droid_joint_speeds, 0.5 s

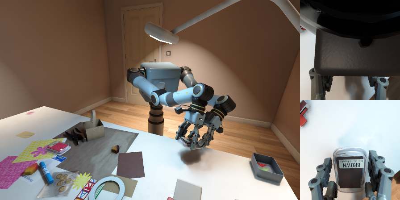R joints 80 -13 46 -28 -110 -91, 715 -188 81, 12 -35 -93, -99 -6 -11, 71. L joints 80 -18 31 39 -79 -74, 712 -134 77, 11 -76 -64, -99 -5 -11, 59. Torso joints 228. Camera 1111 -517 448, -88 35 -33, 37 93 1

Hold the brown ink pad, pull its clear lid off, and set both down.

[0.01, 0.00, -0.03, 0.01, 0.01, 0.01, 0.32, 0.00, 0.00, 0.00, 0.00, 0.00, 0.00, 0.51, 0.000]
